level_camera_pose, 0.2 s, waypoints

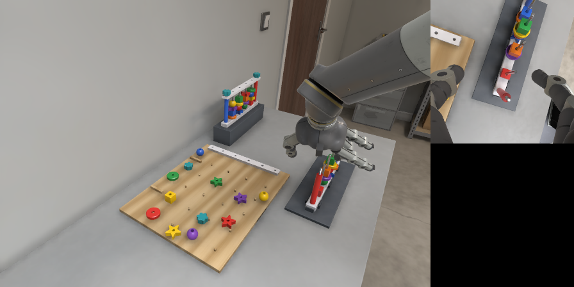R 285 420 638, 26 84 48, 94 -11 -31, 96, tips 0 -67 176, 30 124 157, 0 53 178, -30 125 157. Base. Camera 595, 0 52 85, 100 -1 0
R571605409526584548594489469096t500500500i500500500m500500500r500500500 B500500500

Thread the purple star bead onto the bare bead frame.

R567605410519584550598488483077t500509500m500488492r500500499
